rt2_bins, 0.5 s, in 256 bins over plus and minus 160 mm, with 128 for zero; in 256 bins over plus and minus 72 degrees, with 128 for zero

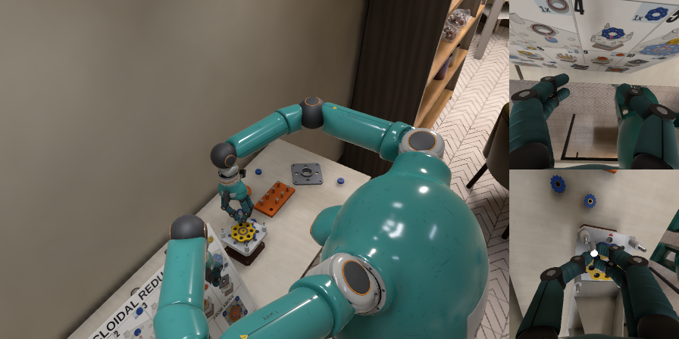R 442 16 116, -17 0 -99, -95 -26 16, 2, tips 0 -10 146, 12 11 148, -12 6 146. L 313 322 219, -1 0 -100, 0 -100 0, 73, tips 0 46 146, 12 -44 147, -12 -45 147. Base. Camera -83 642 1082, 43 -59 -69, -82 -58 -2

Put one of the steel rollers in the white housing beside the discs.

0 128 128 125 128 128 128 255 128 128 128 128 128 128 128 128 128 128 128 128 128 128 128 107 128 128 128 128 128 128 128 128 128 128 128 128
